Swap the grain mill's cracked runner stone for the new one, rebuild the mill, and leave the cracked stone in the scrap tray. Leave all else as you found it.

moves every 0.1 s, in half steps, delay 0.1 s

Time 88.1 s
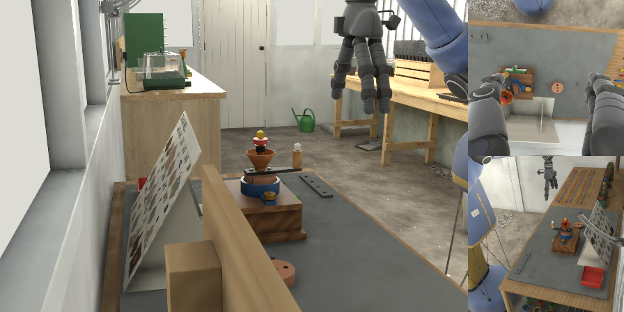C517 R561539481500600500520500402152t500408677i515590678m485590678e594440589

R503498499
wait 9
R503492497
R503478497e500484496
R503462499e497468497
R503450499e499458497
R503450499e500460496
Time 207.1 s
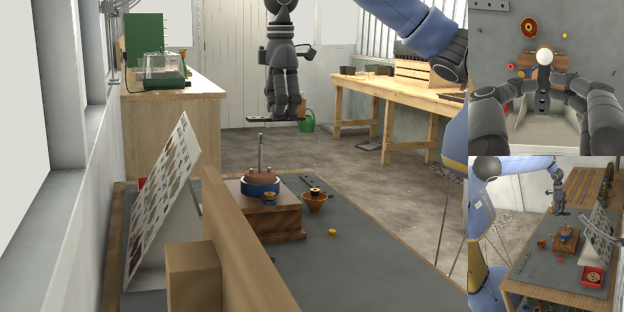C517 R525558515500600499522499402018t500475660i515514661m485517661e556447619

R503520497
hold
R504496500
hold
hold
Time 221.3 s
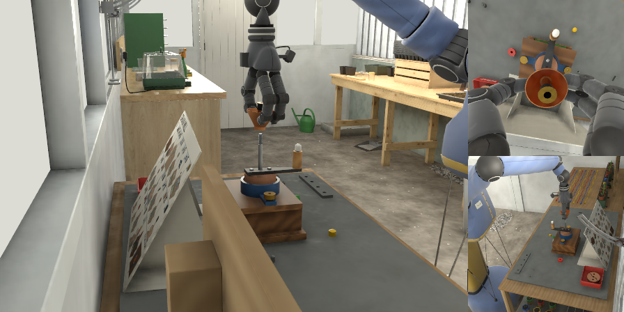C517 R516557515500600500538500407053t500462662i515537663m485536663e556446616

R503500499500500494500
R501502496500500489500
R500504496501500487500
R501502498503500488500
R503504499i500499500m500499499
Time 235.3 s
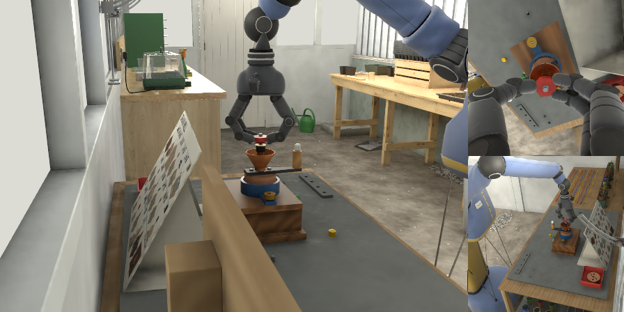C517 R515570514500600500405500531023t500474658i515519660m485519660e557445611

R503496499
hold
hold
hold
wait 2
R503498499500514500500
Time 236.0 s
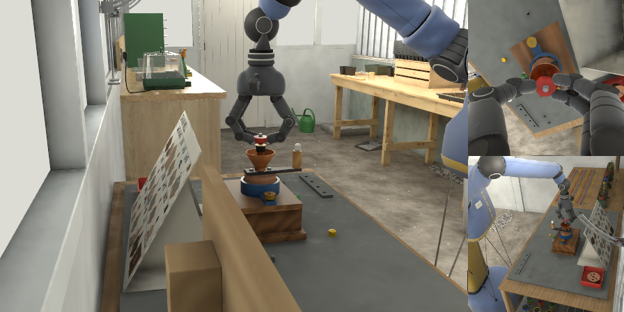C517 R515570514500600500405500531023t500474659i515519660m485519660e557445611

R503498499500534500500
R503498499501562498500
R503498499501586498500
R503498499500598500500
R503498499500600500500e481530510
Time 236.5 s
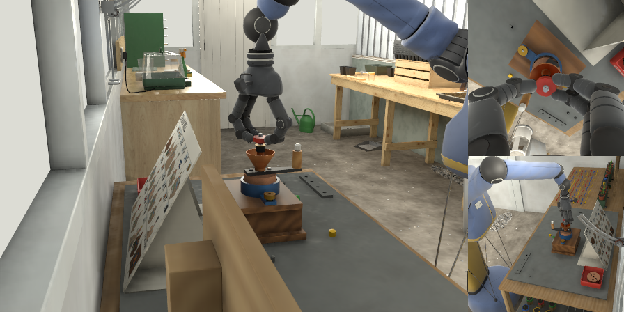C517 R516570514500600500440500580023t500474659i515519660m485519660e552451614

R503498499502600501500
R503498499502598501500
R503498499500598500500
R503498499500600500500e483530506
R503498499500600500500
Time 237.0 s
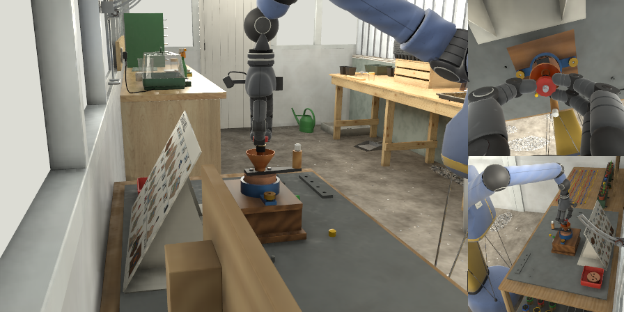C517 R516570514500600500527500596023t500474659i515519660m485519660e548458616

R503498497502598501500
R503498499500598500500
R501498498500600500500e486528503
R503498499500598500500
R503498499503598499500
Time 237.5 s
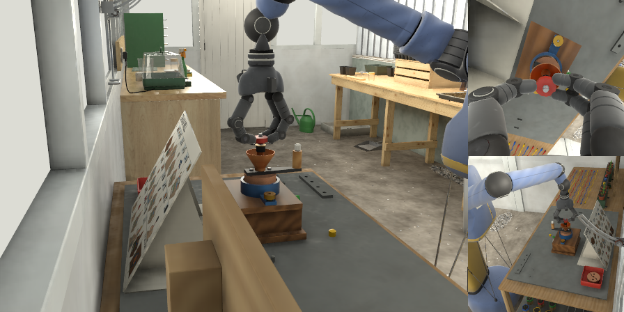C517 R516570514500600499593501537023t500474659i515519660m485519660e545465618

R501498498501600498500e488524497
R503498499500600500500
R503498499500596500500m500492496e496508499
R503498499500592500500e503492493
R503498499502590501500
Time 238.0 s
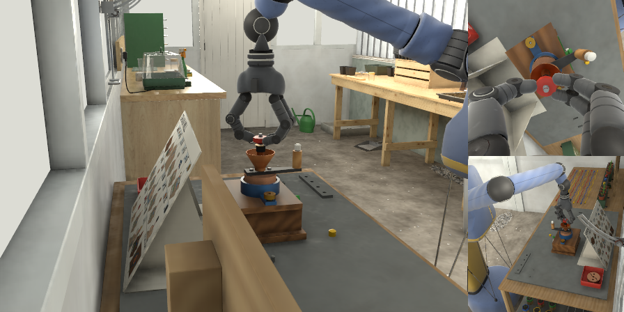C517 R516570514500600500586500450023t500474659i515520660m485520660e544467618

R503498499500588500500e494512498
R501498498500588500500
R503498499500588500500e501498496
R503498499500590500500e504492495
R503498499500594500500
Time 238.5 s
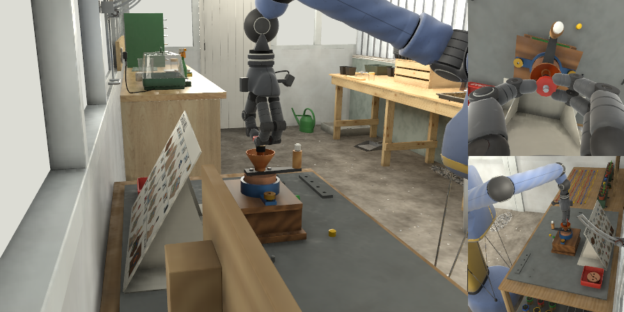C517 R516570514500600500521500402023t500474659i515519660m485519660e544467618

R503498499500596500500e491518501
R501498498500594500500e501496496
R503498499500590500500e504490495
R503498499500590500500
R503498499500594500500e491520501
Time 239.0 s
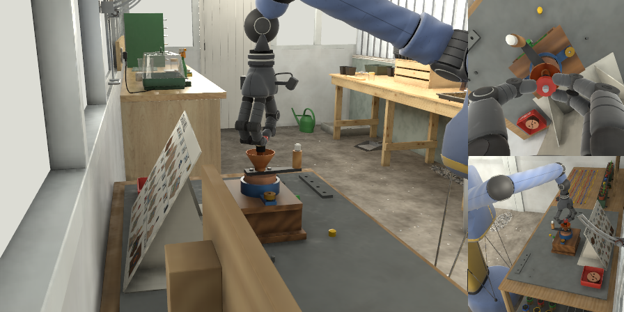C517 R516570514500600500439500421023t500474659i515519660m485519660e543468618

R503498499500588500500e494512500
R503498499500566500500e501494496
R503498499500542500500e506484496
hold
R503498499500504500500
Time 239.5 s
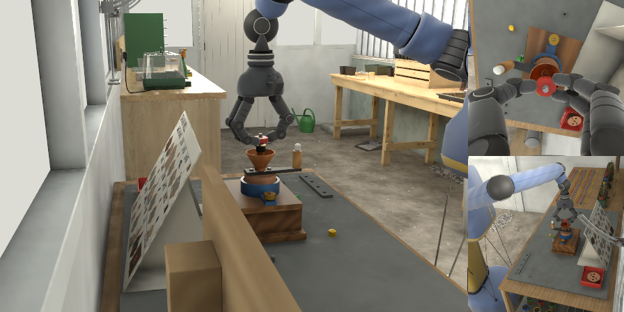C517 R516570514500600500408500462023t500474659i515519660m485519660e544467618

hold
hold
R503498499500496500500t500505498i500496499m500495498e503494497
R503498499500492500500t500501500i500499500m500499500e509484495
R503498499500482500500t500499500i500501500m500501500
R503498499500468500500t500497500i500503500m500503500
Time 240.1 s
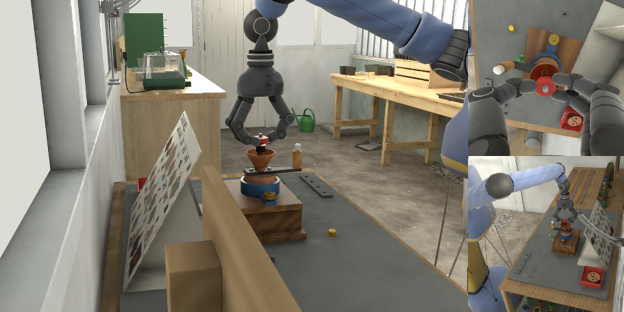C517 R516570514500600500409500458024t500473659i515520660m485520660e545464617

R502498501500440500500t500496500i500504500m500504500
R503498499499414502500t500495501i500507500m500507500e509482495
R503498499499404502500t500497500i500507500m500507500
R504496500500402500500t500499500i500505500m500505500e512476492
R503496499500402500500t500502499i500502500m500502500
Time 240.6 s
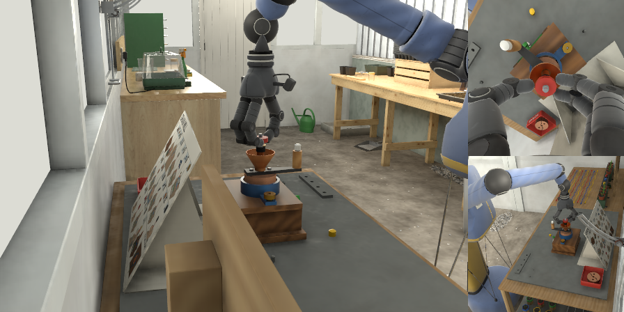C517 R515571514500600500456500410037t500468659i515527660m485527660e548459616

R503496499500402500500e513478490
R502498501500402500500
R503498499500402500500t500501500e515476489
R501498498499402502500
R503496499499400502500e516474487
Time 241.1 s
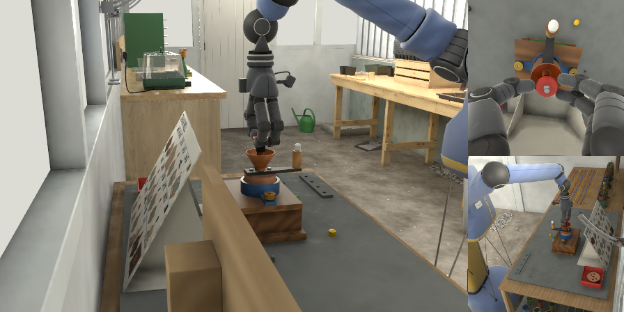C517 R515571514500600500545500410036t500470658i515528660m485528660e552452614

R503496499500398500500
R503496497500398500500e517474483
R503498499500398500500
R503496499500398500500e520472482
R503498497500398500500
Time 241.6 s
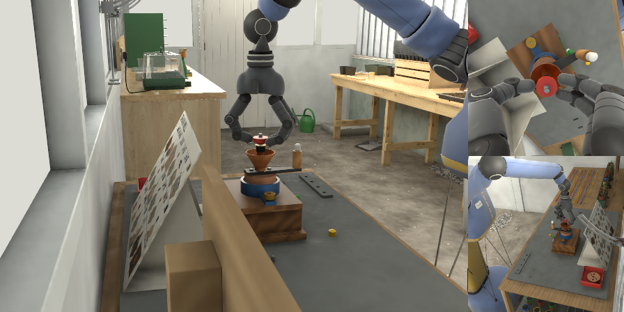C517 R515571514500600500599500484036t500470659i515528660m485528660e558443609

R503498497497398501500e521472480
R503498499497398501500
R503496499499398502500
R503498499500396500500
R503496497500396500500e524474471
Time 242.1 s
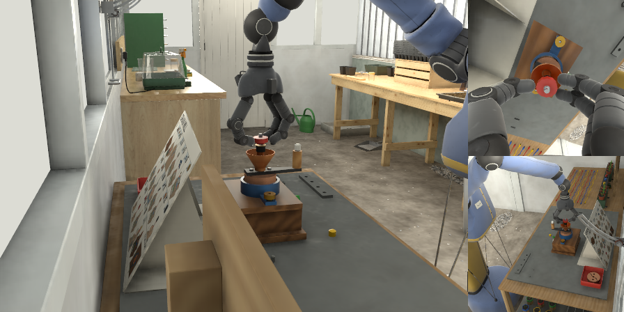C517 R515571514500600500570500571036t500470659i515528660m485528660e564436604

R503496497500398500500
R504496500499396502500e527474470
R504498500497394501500
R504498500498398499500
R502498501500402500500e508496486
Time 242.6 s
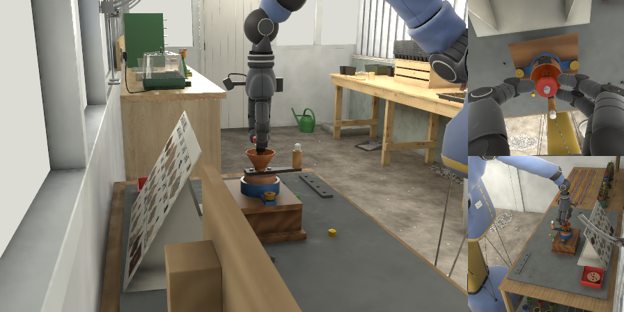C517 R516571514500600500480500598036t500470659i515528660m485528660e572428597

R502498501500404500500e497504497
R503498499500406500500e493506502
R503496499499408502500e494506500
R505498498499422502500e490510504
R504498500500446500500e484516509
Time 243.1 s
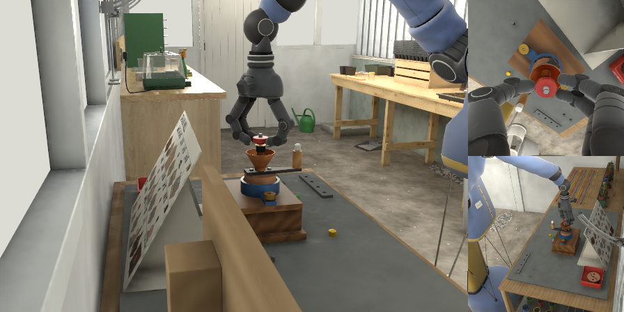C517 R516571514500600500412500548036t500470659i515528660m485528660e572428597

R502498501500470500500
Re488510502
hold
hold
R503496499500504500500t500502500i500498500m500498500e488512504
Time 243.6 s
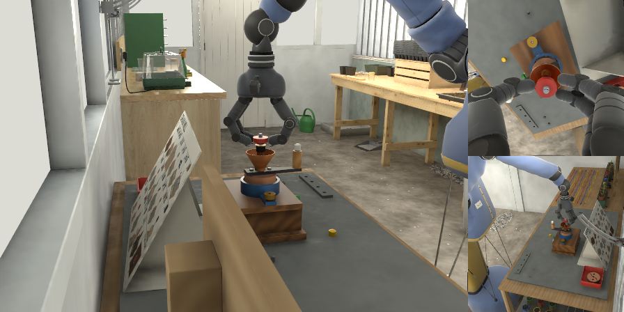C517 R516571514500600500405500530036t500470659i515528660m485528660e571429598

R503496499500506500500t500505500i500495500m500495500e481518510
R503498499500510500500i500495500m500495500e478522511
R503498499500514500500t500504500i500495500m500495500e477526515
R503498499500524500500t500498500i500495500m500495500e471532519
R503498499502540501500i500495500m500495500
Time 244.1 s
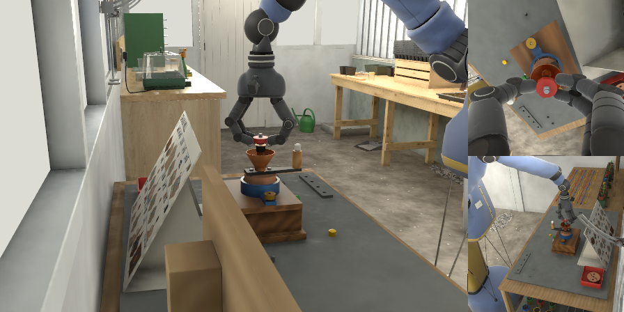C517 R516571514500600499408500539027t500474659i515523660m485523660e566434603

R501498498502566501500t500500499i500499499m500499499
R503498497500588500500t500505497i500498498m500498498
R505498498500598500500t500509496i500496497m500496497
R503498499500600500500t500509496i500495497m500494497
R503498499500602500500t500509497i500493497m500493497
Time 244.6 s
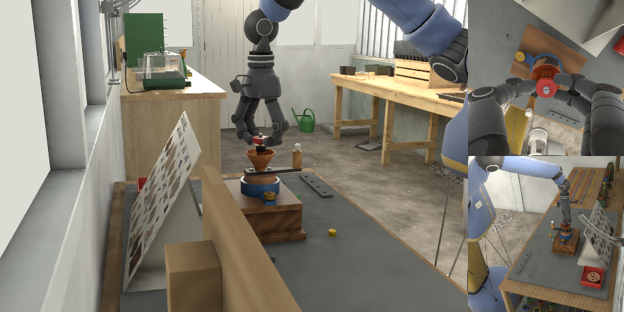C517 R516571514500600500456500590025t500474658i515522659m485522659e559442609

R503496499500602500500i500493498e474534511
R503496499501602498500
R503498499500602500500
R503498499502602501500e477534508
R503498499502600501500
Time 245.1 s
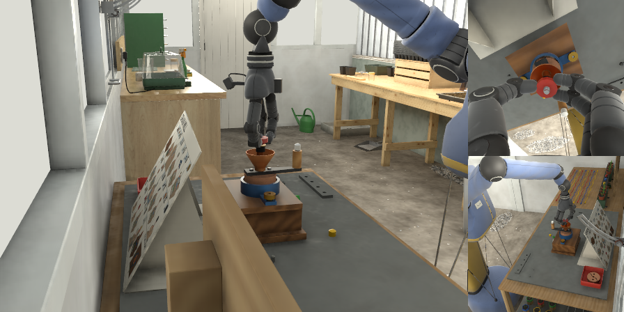C517 R515571514500600499548501588024t500475658i515521660m485522660e553450613

R503498499501602498500
R503498499500602500500e482532508
R503498499500600500500
R503496497502600501500
R503498499501600498500e483530504
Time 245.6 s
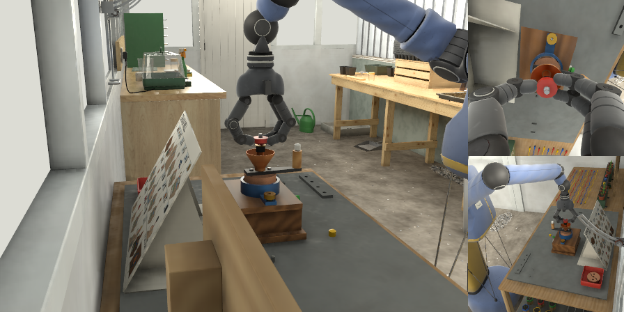C517 R515571514500600499599500513024t500475658i515521660m485522660e549458616

R503498499500598500500
R503498499500598500500
R503498499500598500500e484528502
R501498496502598501500
R501498496502596501500
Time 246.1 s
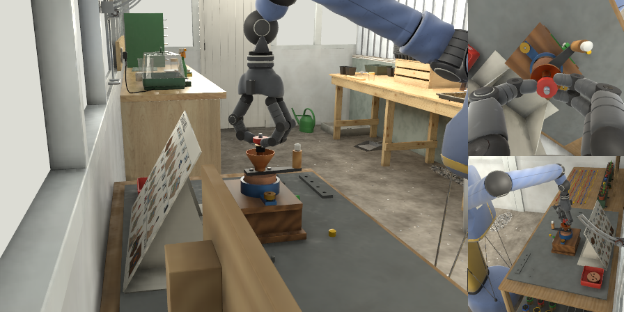C517 R516571514500600500571500429024t500475658i515521660m485522660e545464618

R501498498500596500500e488528504
R501498498500598500500
R501498498500598500500e488524502
R501498498500594500500e491518501
R501498498501590498500e503492497
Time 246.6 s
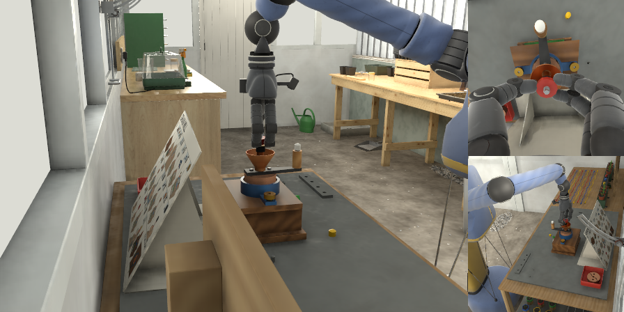C517 R516571514499600500489500401024t500475658i515521660m485521660e543470619

R501498498501588498500e504492495
R501498498500590500500
R501498498500594500500e490522503
R500498500500584500500e496508499
R503498499500562500500e504490495
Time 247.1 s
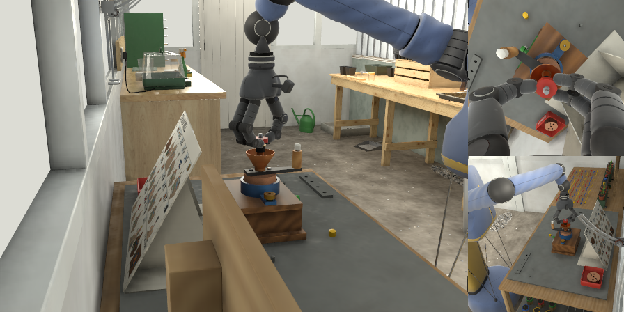C517 R516571514500600500418500442024t500475658i515521660m485521659e542470619

R502498501500534500500e508484497
R502498501500514500500
hold
hold
R502498501500494500500t500506498i500495498m500495498e501494496
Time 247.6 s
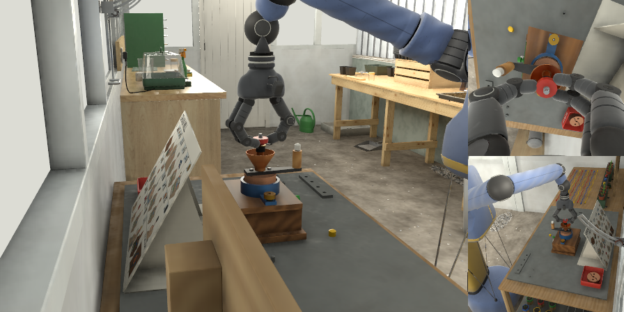C517 R516571514500600500407500462024t500475658i515521660m485521659e544468618

R502498501500490500500t500502499i500498499m500498499e507484494
R502498501500480500500t500499500i500501500m500501500
R502496501500466500500t500498500i500502500m500502500
R502498501500440500500t500497500i500503500m500503500e506488496
R503498499499416502500t500496500i500504500m500505500
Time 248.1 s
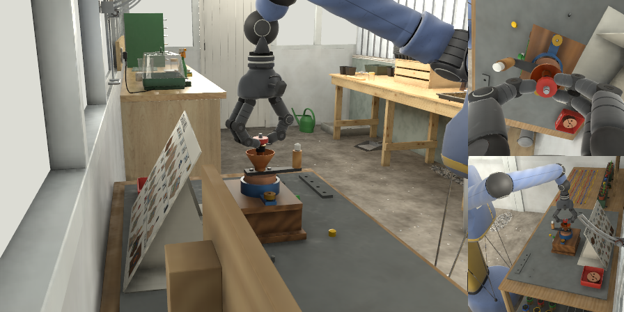C517 R516571514500600500417500445028t500473658i515523660m485522660e546463617

R503496497499404502500m500504500e509480493
R503496499500400500500i500503500m500503500
R503496499500400500500t500501500i500502500m500502500e513476490
R500498500500402500500t500501500
R501496498500402500500i500501500e513476488
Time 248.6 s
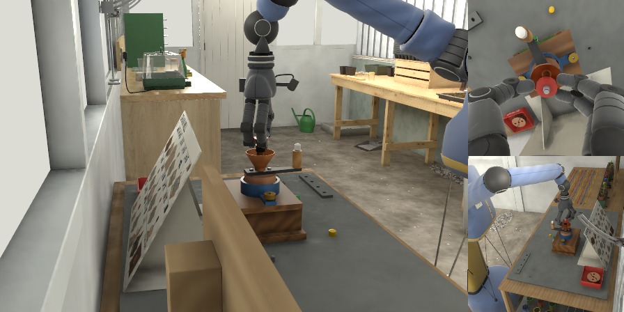C517 R516572514500600500492500400035t500470658i515527660m485527660e549457615

R503496497500402500500
R503498499500402500500e515476489
R503496499500402500500
R503496499500398500500e516474487
R501496498499398502500
